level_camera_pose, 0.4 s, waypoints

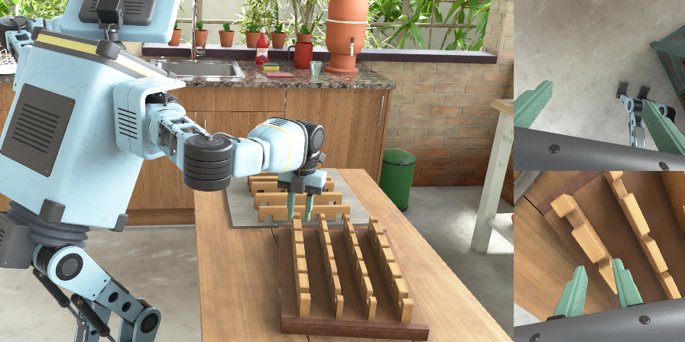R 133 590 1198, 0 100 0, 94 0 -35, 32. L -539 465 1981, 0 100 0, 77 0 -63, 110. Base. Camera 706, 2 37 93, 100 -5 0
R533647549500600500594500465032 L365616745500600500577500437110 B500500500

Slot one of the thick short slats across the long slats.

R534649588500600500572500430032
